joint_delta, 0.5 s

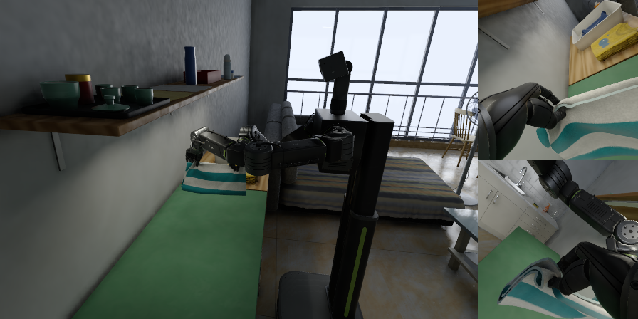R joints 44 16 -43 110 -118 68 168, 464 88 1048, 10 36 -93, 23 90 37, 4, tips 13 27 105, 18 44 106, 3 43 108, -10 37 101, -23 39 92. L joints 84 31 -82 71 96 -52 -26, 654 87 1047, 13 -5 -99, -50 86 -11, 0, tips 17 -42 101, 17 -61 105, 2 -48 109, -11 -46 102, -24 -70 92. Torso joints 764. Base. Camera 287 1175 1500, 14 -93 -35, -99 -16 2

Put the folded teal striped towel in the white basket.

R499500500501500499501496t507547470i496472483m503482489r500496498l500500500 L500499499499499500502500t502468475i501515496m503523487r500501500l500500500 B501372500
